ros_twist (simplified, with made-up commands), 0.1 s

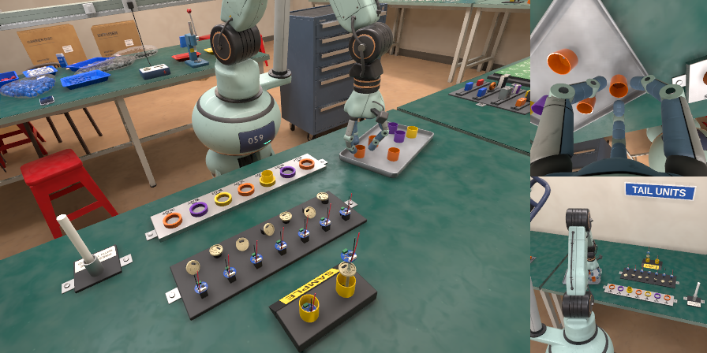R 393 114 40, 1 1 -100, -80 -59 -1, 38, tips 0 -28 147, 23 14 147, -23 14 147. Base. Camera 853 -441 439, -72 40 -57, 54 84 -9

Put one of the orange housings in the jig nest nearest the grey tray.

twist: {linear: {x: 0.002, y: 0.001, z: -0.016}, angular: {x: 0.00, y: 0.00, z: 0.00}}
gripper: {position: 0.038}
thumb: {thumb_x: 0.000, thumb_y: 0.000, thumb_z: 0.000}
index: {index_x: 0.000, index_y: 0.000, index_z: 0.000}
middle: {middle_x: 0.000, middle_y: 0.000, middle_z: 0.000}
cmd_vel: {linear: {x: 0.000, y: 0.000}, angular: {z: 0.00}}
